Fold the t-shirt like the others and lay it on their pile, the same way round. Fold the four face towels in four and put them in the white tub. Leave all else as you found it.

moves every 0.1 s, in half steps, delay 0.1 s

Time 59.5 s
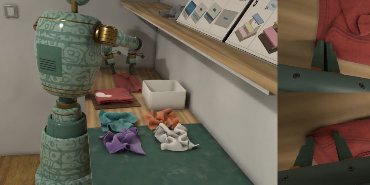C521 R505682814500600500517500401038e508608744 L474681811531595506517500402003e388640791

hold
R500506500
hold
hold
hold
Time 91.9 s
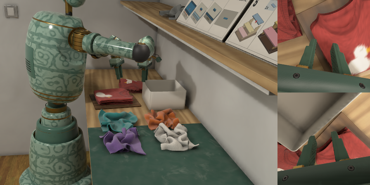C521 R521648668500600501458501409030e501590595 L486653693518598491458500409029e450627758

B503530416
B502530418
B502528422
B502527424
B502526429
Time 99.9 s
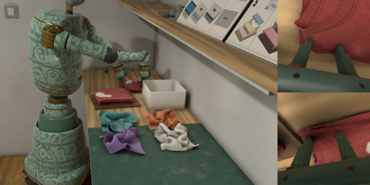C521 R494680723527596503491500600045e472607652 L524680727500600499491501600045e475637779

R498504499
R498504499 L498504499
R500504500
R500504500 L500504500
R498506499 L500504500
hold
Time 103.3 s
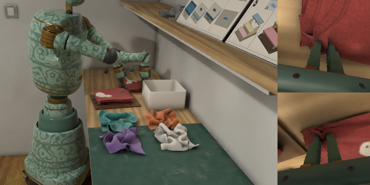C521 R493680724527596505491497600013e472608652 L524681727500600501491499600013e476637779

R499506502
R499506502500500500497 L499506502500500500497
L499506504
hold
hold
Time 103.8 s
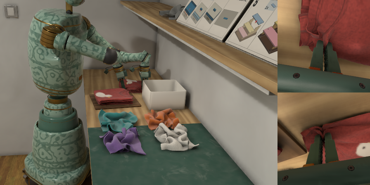C521 R493680725527596505491497600007e472608652 L524681728500600501491499600005e475637779

R498506501 L499506504
L499506504502500501490
hold
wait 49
R499506502 L499506504
R498506506 L498506506
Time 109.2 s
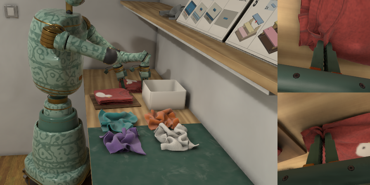C521 R493680725528596505491497600007e472608652 L524681728500600502491498600004e476637779

R498506508 L499504510
R498506512 L498504514
R498504514 L499506516
R497504516 L499504516
R497506516 L499504518
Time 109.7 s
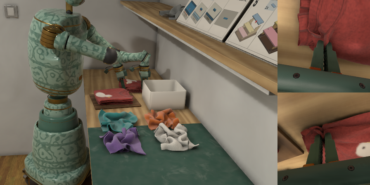C521 R493680727527596505491497600007e471608655 L524681730500600502491498600004e475637782

R497504518 L499504518
R497504518 L499504518
R497504516 L497504516
R498504512 L498504514
R498504512 L498504512
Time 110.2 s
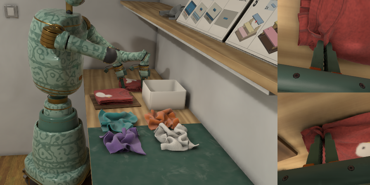C521 R493680731527596505491497600007e471608659 L524681734500600502491498600004e474637785

L499504510
hold
R499504502
hold
hold
R498504499499500502503 L499504502500500500510
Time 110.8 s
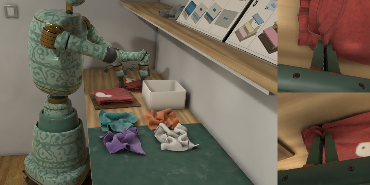C521 R493680732527596505491497600007e471608660 L524681735500600502491498600004e474637786

R499504498 L501504498500500500506
R501504496500500500505 L501502496
R500504494 L500502494500500500505
R500502494500500500505 L500504494500500500510
R500502492 L500502492
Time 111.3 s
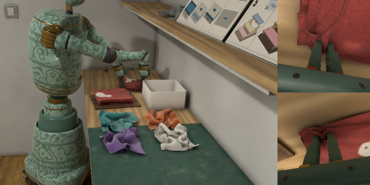C521 R493680732527596505491497600020e471608659 L524681735500600502491498600010e474637785

R500504494500500500505 L500502492500500500516
R500504494 L500502492
R500502494499502502506 L500502494500500500521
R502502492 L500502494
R502502494498500499505 L500500494501500498506
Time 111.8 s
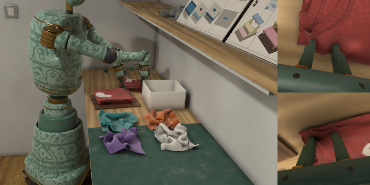C521 R493680730527596505492497600031e471608657 L524681733500600502491498600031e475637784

R500502494 L500502494
R500502494500500500506 L500502494500500500505
R500504492 L500502494
R500502494 L500502494
hold
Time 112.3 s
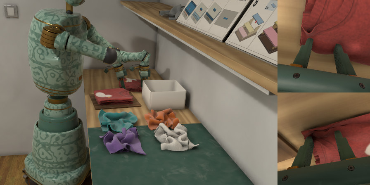C521 R493681729527596505491497600042e471608656 L524681732500600502491498600041e475637783

R501502498
hold
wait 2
R500502500498498499500 L498502499498498499500
R500504500498496499500 L499502504498496499500
R499504502500492500500 L497502510500492500500
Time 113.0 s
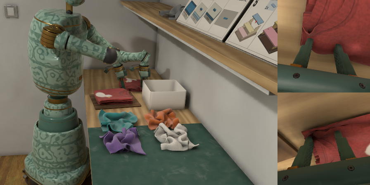C521 R493681729527596505490497599042e471608656 L524681732500600502490498599041e475637783

R498502501500488500500 L495502517500488500500
R497502503498484499500 L495502524500484500500
R498504506498482499500 L494502527500480500500
R498504506500480500500 L494504525500480500500
R497502503499480502500 L492504525500480500500
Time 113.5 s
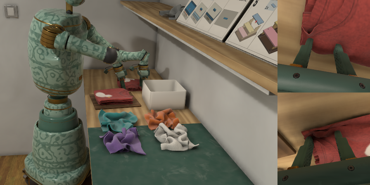C521 R493681730526596509476497597042e471608655 L523681737500600502476498597041e473637788

R499502502499480502500 L492502525500480500500
R501504502500480500500 L492502525502480501500
R499504502500480500500 L493502523502480501500
R500502500500480500500 L493504523500480500500
R502504499498480499500 L494504521500480500500
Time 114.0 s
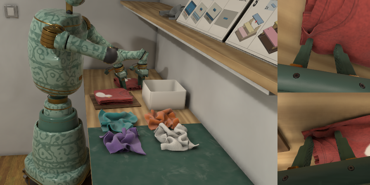C521 R493681730524596514459497591042e472607653 L521681743500600502459498591041e471636793

R502504499498480499500 L492502519500480500500
R503502497500480500500 L492502519500480500500
R503504497500480500500 L492504519499480502500
R506504495499480502500 L491504516499480502500
R506502495498480501500 L491502516500480500500
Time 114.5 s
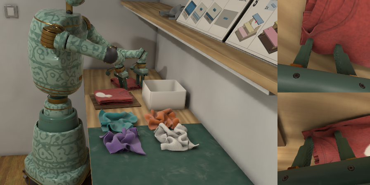C521 R494681730521596518443497582042e472607651 L519681748499600501443498582041e469635798

R506502495498480499500 L491502516502480501500
R507504498500480500500 L491504516502480501500
R507504496500480500500 L492504514500480500500
R507502496498480499500 L490502514500480500500
R508502494498480499500 L490502514500480500500
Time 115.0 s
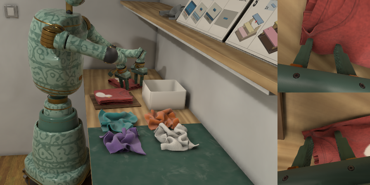C521 R495681729517596521429497570042e472606650 L517681751499600502429498570041e467635802

R507504496500480500500 L490504512500480500500
R509504497500480500500 L490504512500480500500
R509502497498480499500 L490502512500480500500
R509502497498480499500 L488502511500480500500
R509504497500480500500 L489504509500480500500
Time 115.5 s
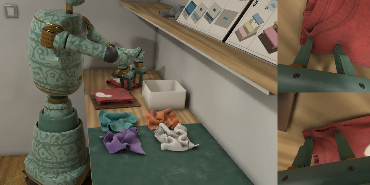C521 R497681729513596524417497556042e473605649 L515681754499600501417499556041e465634806

R510504495501480498500 L489504509500480500500
R510502495501480498500 L489502507501480502500
R509502497498480499500 L489502507501480502500
R511504497498482499500 L489504507500482500500
R511502497500480500500 L487504509500480500500
